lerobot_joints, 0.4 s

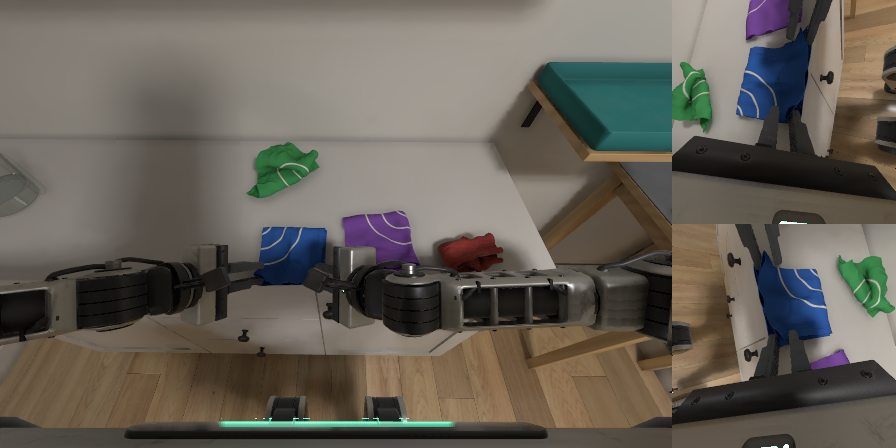R joints 43 34 -92 127 6 -61 3, 328 24 831, 50 52 -70, 82 -2 57, 16. L joints 43 72 -91 133 12 -29 -8, 331 145 830, 48 -54 -69, -82 1 -58, 16. Torso joints 422. Base. Head 0 54. Camera 113 0 1285, 58 0 -81, 0 -100 0
{"right_j1.pos": 42.8, "right_j2.pos": 34.1, "right_j3.pos": -91.5, "right_j4.pos": 126.8, "right_j5.pos": 5.7, "right_j6.pos": -61.3, "right_j7.pos": 3.0, "right_grip.pos": 14, "left_j1.pos": 42.7, "left_j2.pos": 71.7, "left_j3.pos": -90.8, "left_j4.pos": 132.7, "left_j5.pos": 12.1, "left_j6.pos": -28.8, "left_j7.pos": -7.5, "left_grip.pos": 14, "t1.pos": 421.9, "forward.pos": 0.0, "left.pos": 0.0, "turn_left.pos": 0.0, "pan.pos": 0.0, "tilt.pos": 54.3}

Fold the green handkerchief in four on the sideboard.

{"right_j1.pos": 43.6, "right_j2.pos": 39.1, "right_j3.pos": -92.3, "right_j4.pos": 133.2, "right_j5.pos": 5.4, "right_j6.pos": -62.7, "right_j7.pos": 3.8, "right_grip.pos": 20, "left_j1.pos": 43.5, "left_j2.pos": 78.9, "left_j3.pos": -91.4, "left_j4.pos": 136.2, "left_j5.pos": 14.1, "left_j6.pos": -25.3, "left_j7.pos": -9.6, "left_grip.pos": 20, "t1.pos": 423.4, "forward.pos": 0.0, "left.pos": 0.0, "turn_left.pos": 0.0, "pan.pos": 0.0, "tilt.pos": 54.3}
